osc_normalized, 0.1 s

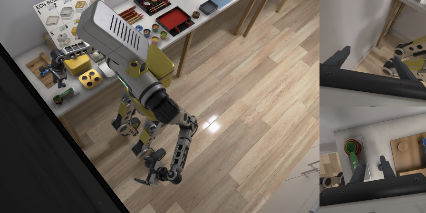R 315 -419 842, 35 4 -94, 10 -99 0, 38. L 227 287 804, 41 -71 -57, -87 -50 0, 110. Base. Camera 406 487 2070, -35 -30 -89, -77 64 9

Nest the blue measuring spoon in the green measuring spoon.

[-0.012, -0.137, -0.001, 0.001, -0.060, 0.006, 0.31, 0.000, 0.000, 0.000, 0.000, 0.000, 0.000, -1.00, 0.000, 0.000, 0.000]
